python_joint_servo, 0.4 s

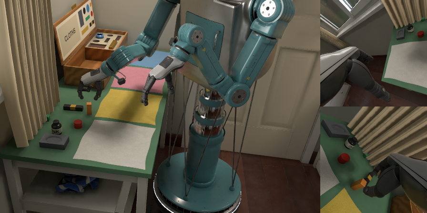R joints 23 13 -33 98 -24 -88 55, 507 -222 802, 4 -22 -98, 87 -46 14, 25, tips 15 18 124, 16 72 125, 6 44 74. L joints 21 -3 -23 130 -12 -110 17, 431 116 949, 0 0 -100, -100 0 0, 96, tips 15 12 123, 21 -106 124, 4 -106 125. Torso joints 319. Base. Camera 1072 846 1493, -57 -64 -52, -77 63 7
right.servo_j([0.396, 0.227, -0.571, 1.708, -0.415, -1.544, 0.959])
right.gripper.move(0.025)
right.move_thumb(0.015, 0.018, 0.124)
right.move_index(0.016, 0.072, 0.125)
right.move_middle(0.006, 0.044, 0.074)
left.servo_j([0.366, -0.050, -0.406, 2.278, -0.209, -1.920, 0.288])
left.gripper.move(0.096)
left.move_thumb(0.015, 0.012, 0.123)
left.move_index(0.021, -0.106, 0.124)
left.move_middle(0.004, -0.106, 0.125)
torso.move(0.319)
base.move(0.000, 0.000, 0.000)

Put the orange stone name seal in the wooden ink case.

right.servo_j([0.389, 0.221, -0.576, 1.674, -0.425, -1.512, 0.979])
right.gripper.move(0.022)
right.move_thumb(0.015, 0.020, 0.125)
right.move_index(0.015, 0.073, 0.126)
right.move_middle(0.006, 0.044, 0.075)
